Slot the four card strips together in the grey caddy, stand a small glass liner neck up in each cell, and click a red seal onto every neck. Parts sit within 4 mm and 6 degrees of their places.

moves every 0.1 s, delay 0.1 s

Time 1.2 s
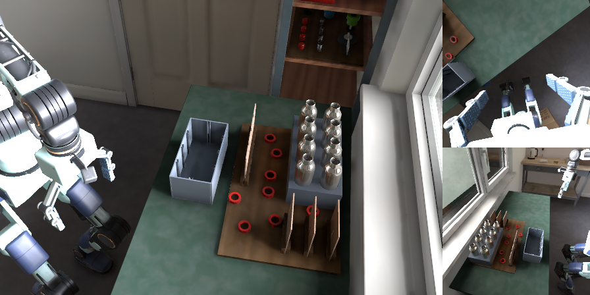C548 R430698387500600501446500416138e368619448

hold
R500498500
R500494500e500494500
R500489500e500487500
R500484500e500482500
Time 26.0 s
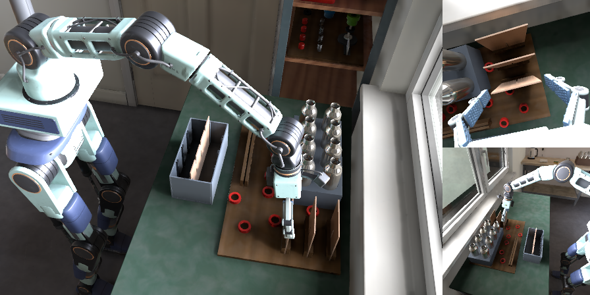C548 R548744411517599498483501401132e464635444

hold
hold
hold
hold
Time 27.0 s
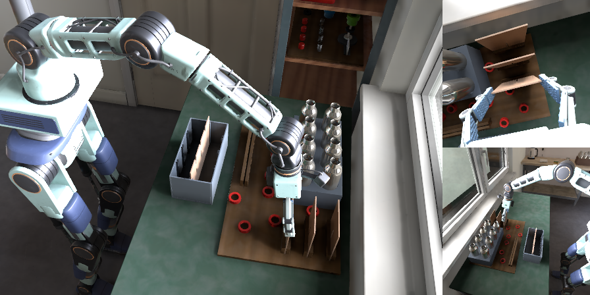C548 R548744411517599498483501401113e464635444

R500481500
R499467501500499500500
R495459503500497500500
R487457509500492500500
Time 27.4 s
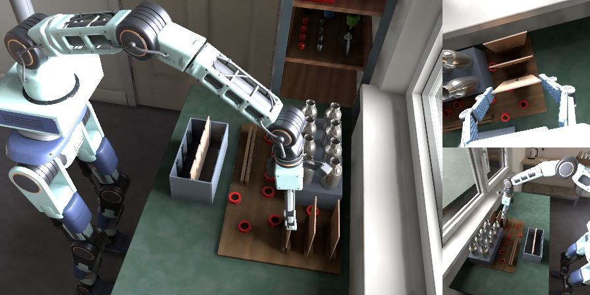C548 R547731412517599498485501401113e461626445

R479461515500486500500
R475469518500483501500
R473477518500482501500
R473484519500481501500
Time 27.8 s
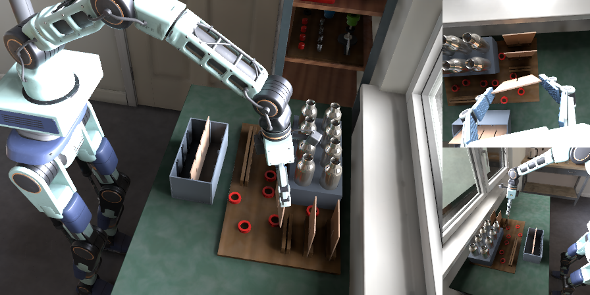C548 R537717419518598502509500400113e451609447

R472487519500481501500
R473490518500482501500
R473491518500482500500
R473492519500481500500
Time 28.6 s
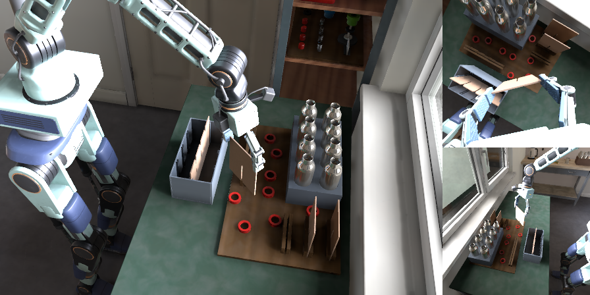C548 R514709435516598508559498419113e433593449

R473495518500482500500
R473496518500482500500
R472496519500481501500
R473495519500481501500
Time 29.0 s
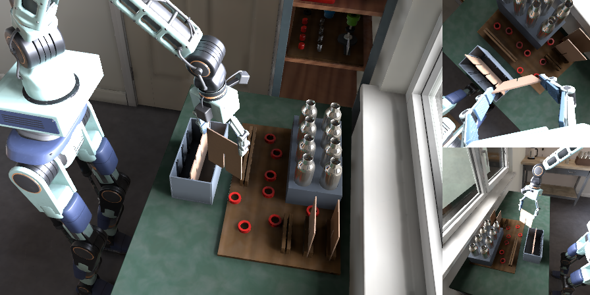C548 R500707444513598512581496442113e422586452

R473496519500482500500
R473498519500482500500
R474499518500482500500
R478503515500485500500
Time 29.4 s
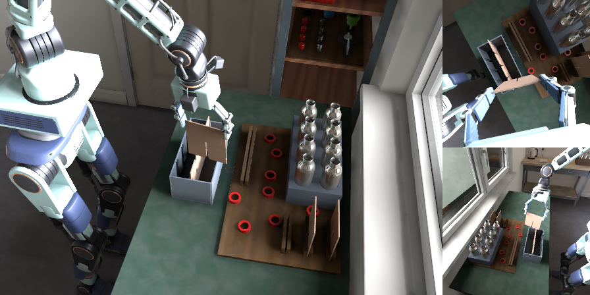C548 R490705451510598515593496464113e416582454

R483506511501489500500
R489508507501492500500
R494509504500495501500
R497507502
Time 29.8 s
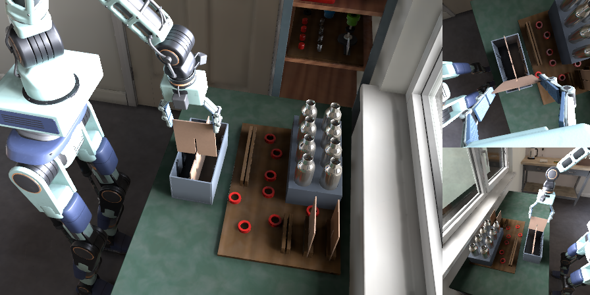C548 R483708456508598517598495479113e413580456

R500504501500500500500
R500502500
hold
hold
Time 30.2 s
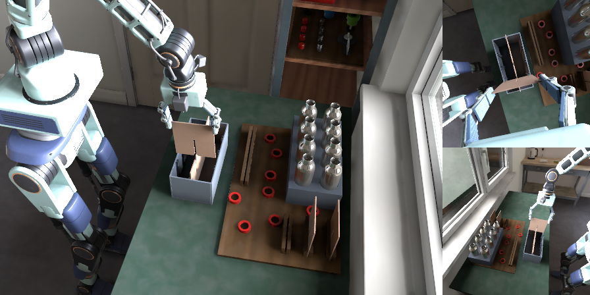C548 R483710456508598517598496480113e414581455

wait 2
R500501500
R500503500
R500505501
R500505501
R500506500
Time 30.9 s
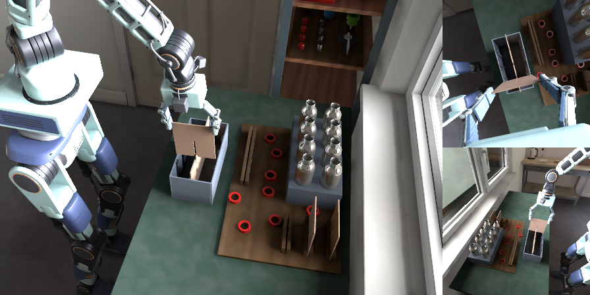C548 R483711456508598517598496480113e414581454

R500506500
R500506500
R500505500
R500505500
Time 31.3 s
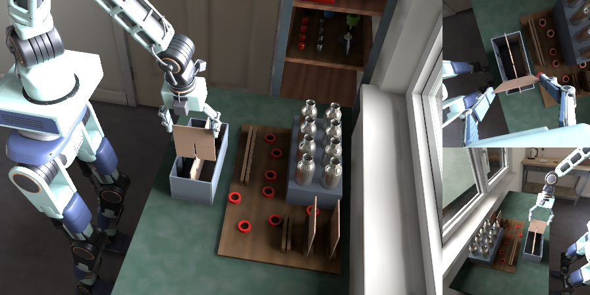C548 R483714456508598517598496480113e416583453

R500506500
R500506500
R500505500
R500505500
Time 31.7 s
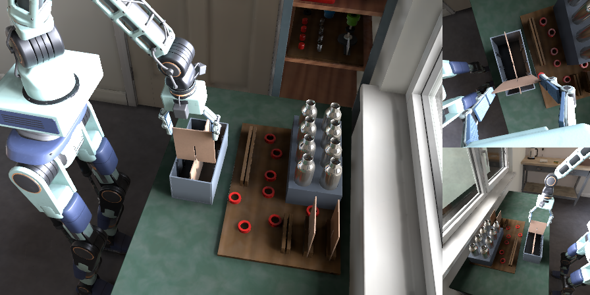C548 R483716456508598517598496480113e417584452

R500505500
R500506500
R500507500
R499506500
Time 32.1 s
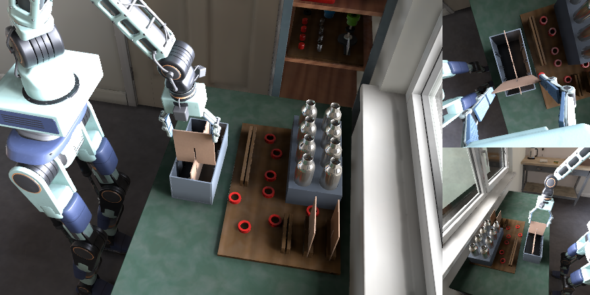C548 R483718456508598517598495480113e419584451

R497505501
R498504501
R500504500501500502500
R502504499501500503500
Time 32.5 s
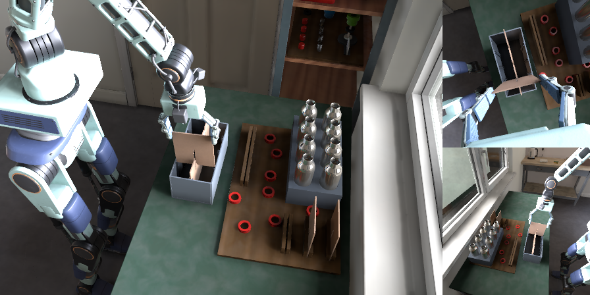C548 R482720456508598517598495480113e420585450

R503504500501500504500
R503504500
R502505500
R501505500500500501500
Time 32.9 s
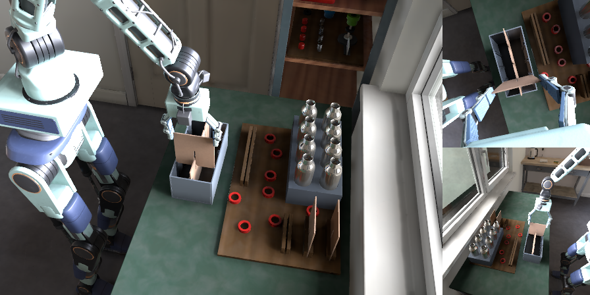C548 R484721456504598518598500480113e422587449

R501505500
R501505500
hold
hold
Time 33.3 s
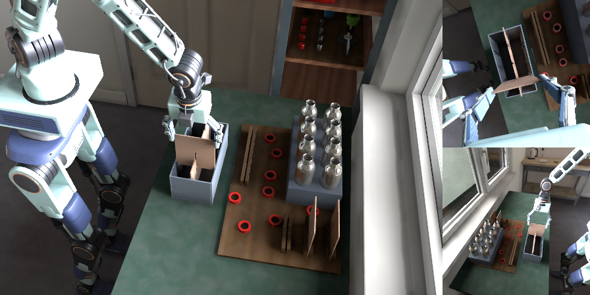C548 R484723456503598518598501480113e424588448

hold
R500507500
R500514500
R500523500
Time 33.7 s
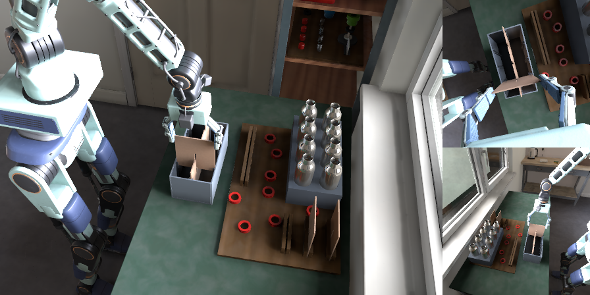C548 R484725456503598518598501480113e425589447

R500528500
R500531500
R500530500
R500526500
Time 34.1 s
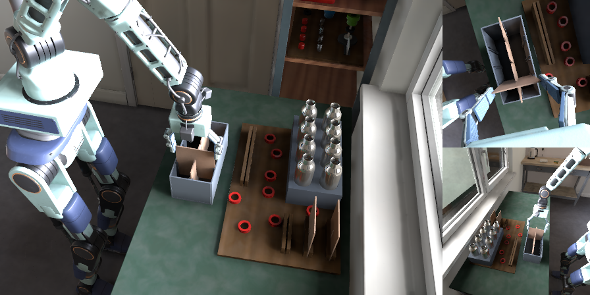C548 R484737456503598518598501480113e433595443

R500521500
R500516500
R500512500
R500508500
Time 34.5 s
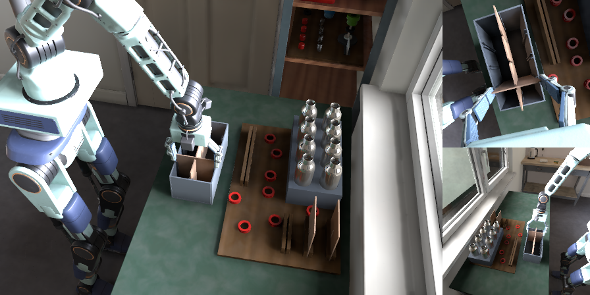C548 R484744456503598518598501480113e436599441

R500506500
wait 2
R500504500
R500501500500500500511
hold
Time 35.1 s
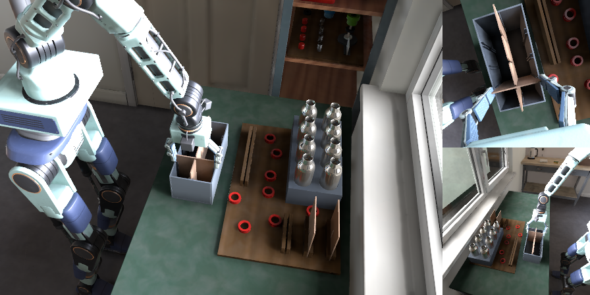C548 R484744456503598518598501480113e437599441

R500500500
hold
R500498500500500500507
R502491499500501500500
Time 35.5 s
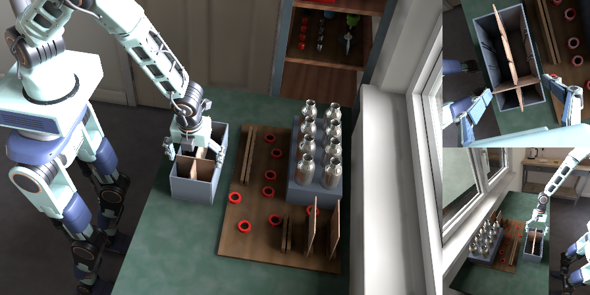C548 R484744456503598518598501480125e437599441

R504481498501502500500
R513473493501507499500
R522470487501512499500
R528475483502516500500
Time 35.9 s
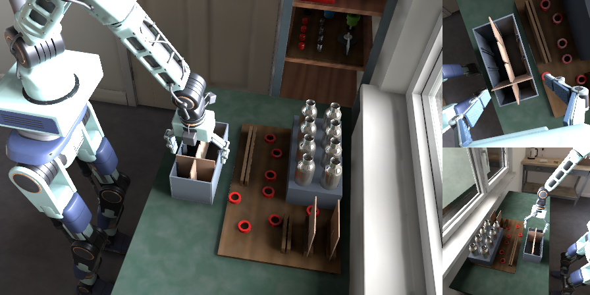C548 R489733453506598518595500470131e432595443

R532482481502518500500
R534489480502519499500
R534493481502519498500
R533496480502518498500
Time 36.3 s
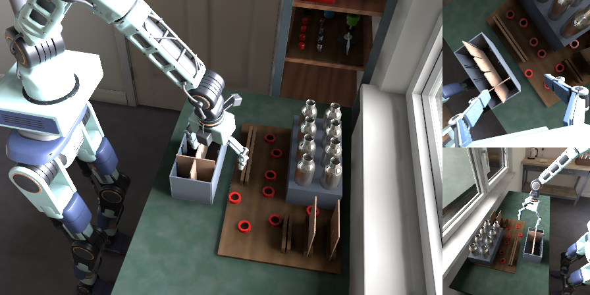C548 R502727445511598519585501447131e433596442

R534497480501518498500
R533499481501519499500
R533500481501519498500
R534501480501519497500
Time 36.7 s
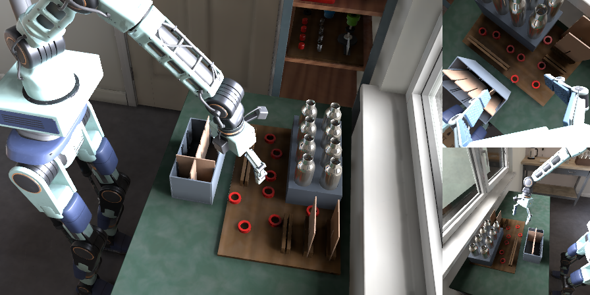C548 R517727437517597517566502425131e439601441

R533502479501519497500
R534502480501519498500
R533502480500518498500
R533502480500519497500
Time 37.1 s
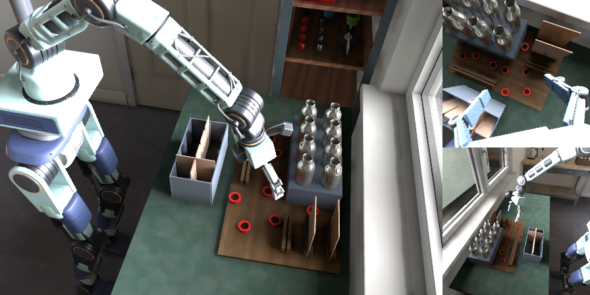C548 R532727428524596513542502409131e446608441

R533502481500519497500
R533502480500518497500
R534502480500519497500
R533503480500519497500
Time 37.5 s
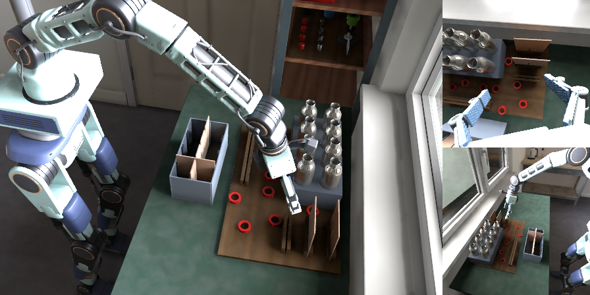C548 R548729417530595505510502401131e456619443

R532505481499518498500
R527509484499515498500
R522511487499512498500
R514511491499508498500
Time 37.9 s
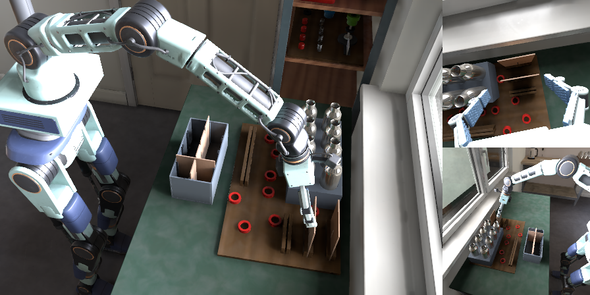C548 R560732410532595497487502401131e464632446

R507510495499504499500
R503508498
R501505499500500499500
R500502500500500499500
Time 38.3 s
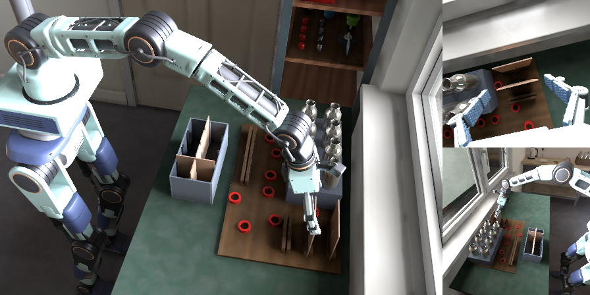C548 R562736409533594495483501401131e466636446

hold
hold
hold
hold
R500505500
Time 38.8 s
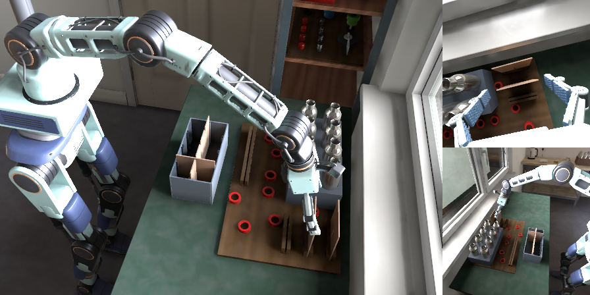C548 R562736409533594495483501401131e465635446

R500511500
R500515500
R500516500
R500512500
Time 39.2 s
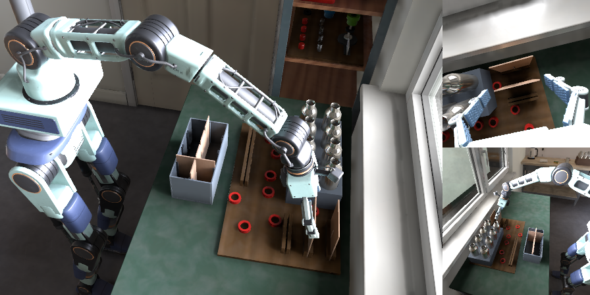C548 R562741409533594495483501401131e466638446

R500508500
hold
hold
R500500500500500500475
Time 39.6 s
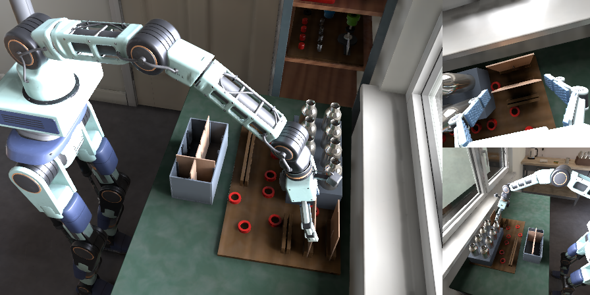C548 R562744409533594495483501401131e466640445

R500500500
hold
hold
hold
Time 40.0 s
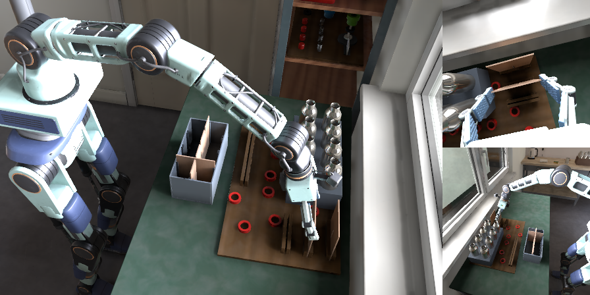C548 R562744409533594495483501401113e467640445

hold
R500500500500500500492
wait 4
R500491500
R500480500
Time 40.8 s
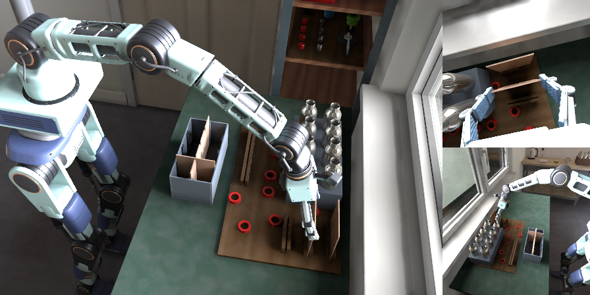C548 R562742409533594495483501401113e466639445

R499466501
R496458503500498500500
R488454510500493500500
R478457517500488501500
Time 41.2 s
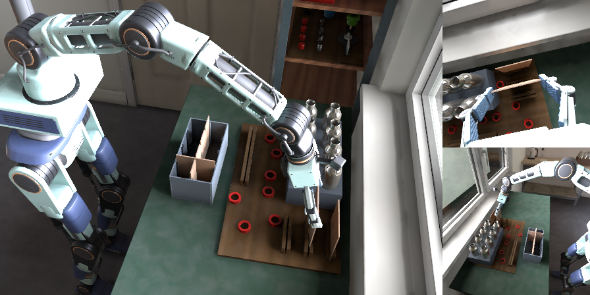C548 R560725411534594497488501401113e462626447

R472464522500484501500
R469474525500482501500
R467482526500481501500
R467486526500480501500
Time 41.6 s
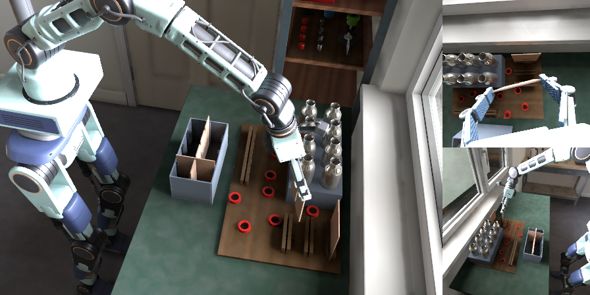C548 R547712421534594504513500401113e449608447

R467490527500480501500
R467493527500481500500
R467494526500481500500
R467495526500481501500
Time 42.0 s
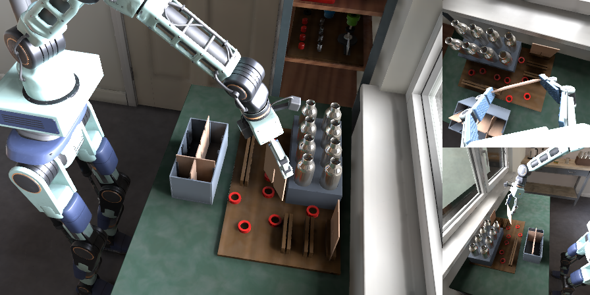C548 R532708433532594513542498409113e438597447

R467496526500481501500
R468497526500481500500
R467498527500480500500
R467498527500481501500
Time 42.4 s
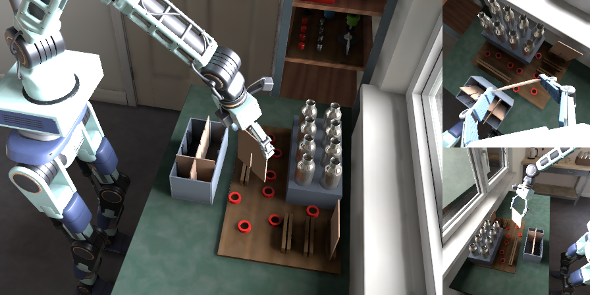C548 R518707445528594521566497425113e428591447

R467497526500481501500
R467497526500481500500
R467497526500481500500
R467497526500481500500
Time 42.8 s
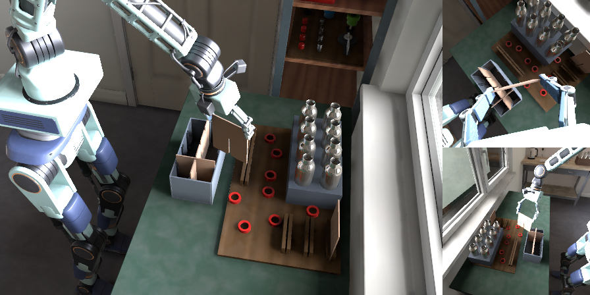C548 R503705457521594527585496447113e420585449

R468499526501481500500
R469501525501482500500
R474504521500485501500
R479507516500488501500
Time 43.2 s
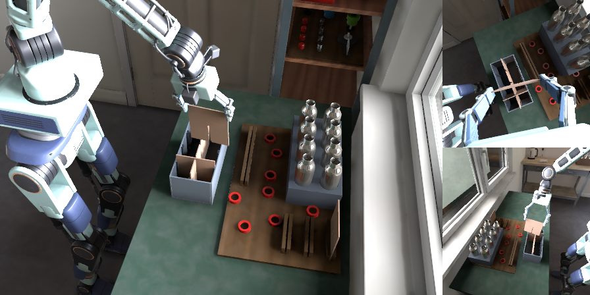C548 R491705466515594532595495469113e415583452

R487510511500492500500
R493510505500496500500
R497507502
R499505501
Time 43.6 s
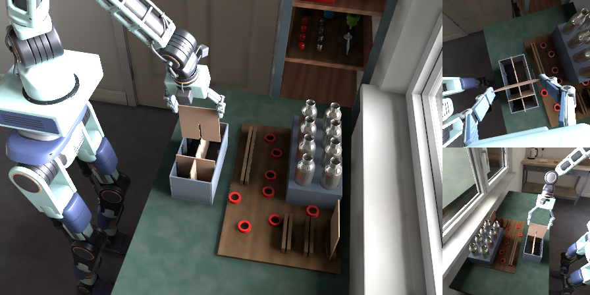C548 R486709470511594533598495479113e414582452

R500502500500500500500
hold
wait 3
R500501500
R500503501
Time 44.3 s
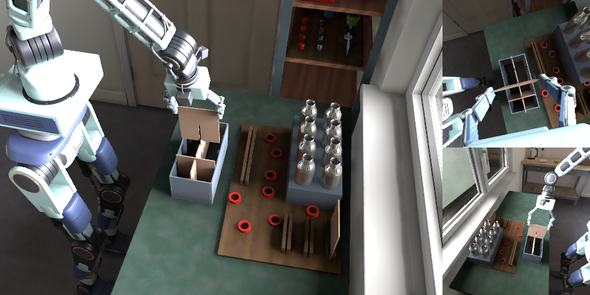C548 R486710470511594533598496479113e415583451

R500505501501499499500
R500505500
R500505500
R500505500
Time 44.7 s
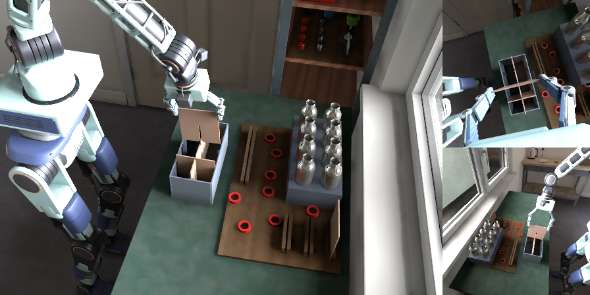C548 R486712471512593534598495480113e416584449

R500506500
R500506500
R500505500
R500505500
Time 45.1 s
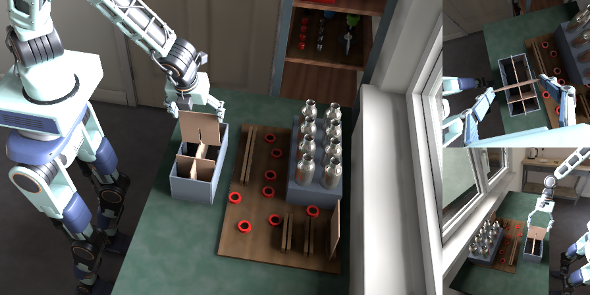C548 R486714471512593534598495480113e417585448

R500506500
R500506499
R500505499
R500505500
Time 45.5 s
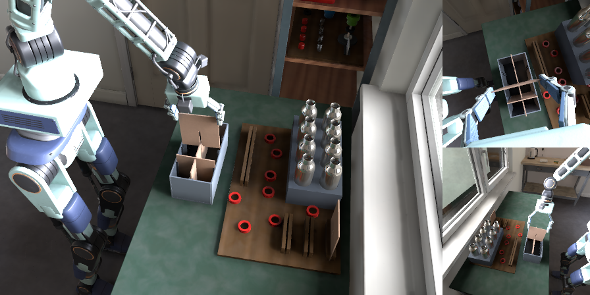C548 R486716471512593534598495480113e418586447

R500507500
R500507500
R499506501
R497505501
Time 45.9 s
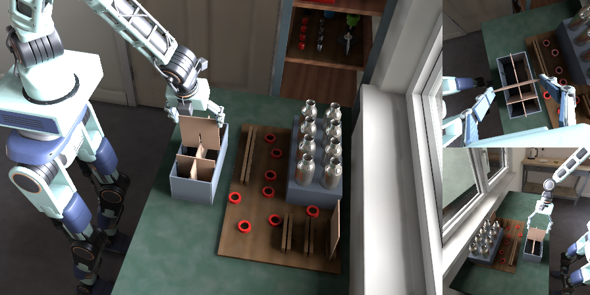C548 R486718470512593534598495480113e420587446

R497504501500500501500
R499504500500500503500
R501504500500500504500
R502504500501500504500
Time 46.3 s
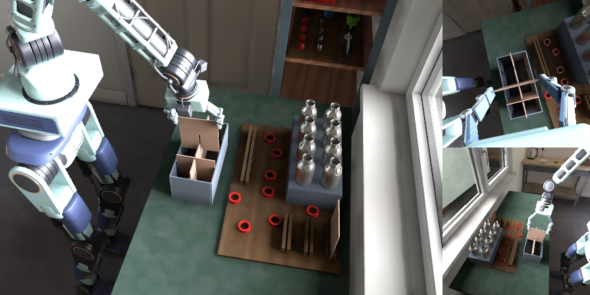C548 R486720471510593534598497480113e422588445

R503504499
R503504500500500502500
R502504500
R501505500
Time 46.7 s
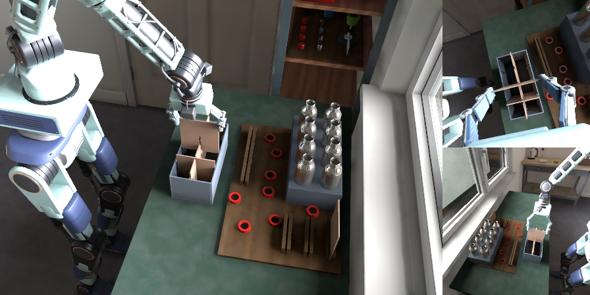C548 R487721470507594535598500480113e424590445

R500505500
hold
hold
R500501500
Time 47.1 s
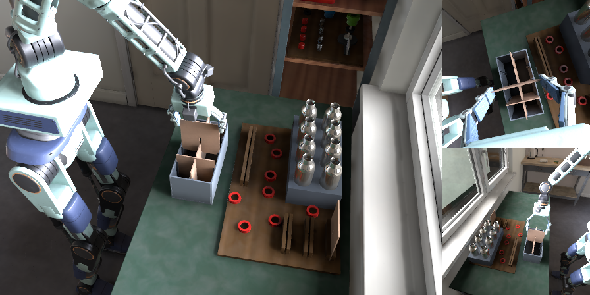C548 R487722470507594535598500480113e425590444

hold
R500504500
R500510500
R500519500
R500526500
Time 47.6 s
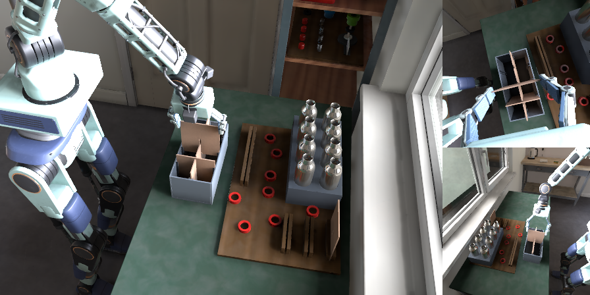C548 R487725470507594535598500480113e426591443

R500530500
R500531500
R500528500
R500524500
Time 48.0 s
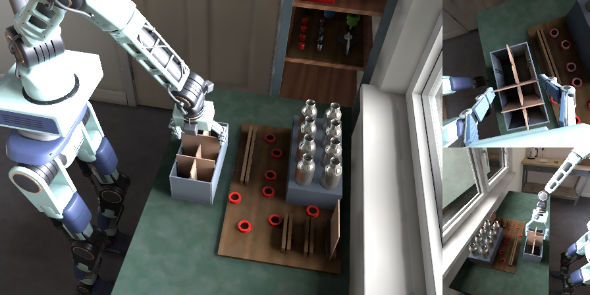C548 R487738470507593535598501480113e434600438

R500518500
R500514500
R500510500
R500507500
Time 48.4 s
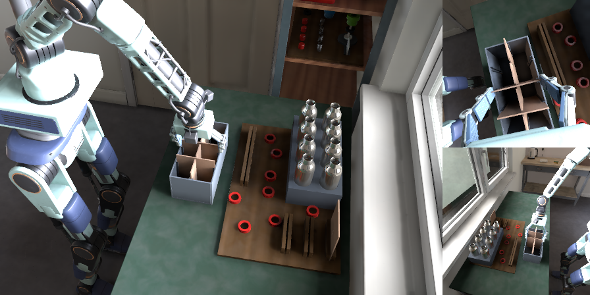C548 R487744470507593535598500480113e437603436

hold
hold
R500503500
R500501501500500500511
R500500501
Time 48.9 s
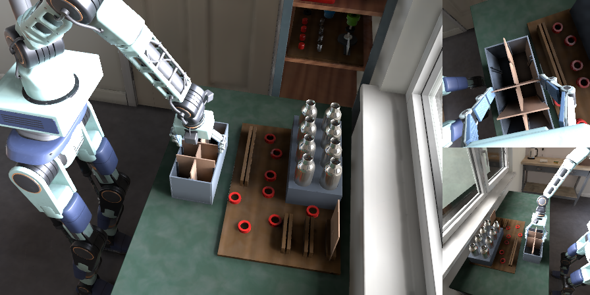C548 R487744470507593535598500480113e437603436

hold
hold
R500498499500500500507
R501491499
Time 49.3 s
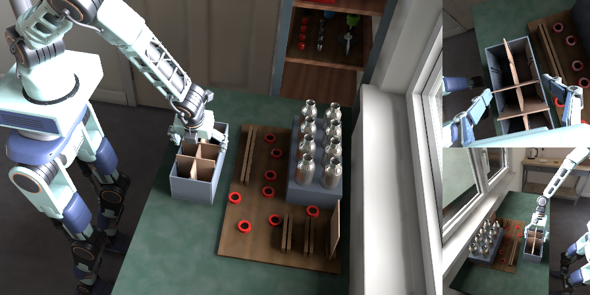C548 R487744471507593535598500480124e437603436

R503482498500501500500e492487509
R508473494500504500500
R516467489501508500500
R526470482502513499500
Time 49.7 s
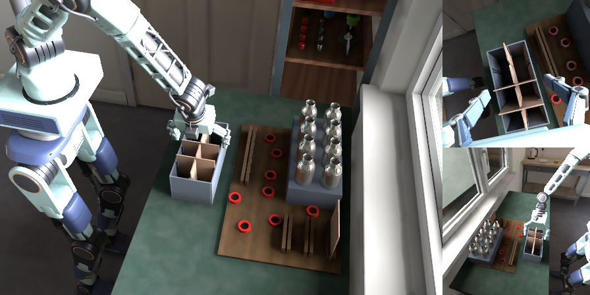C548 R489736469508594535597500477131e433598439

R533476477503516499500
R536483475504518499500
R537489475503518498500
R536494475502517498500
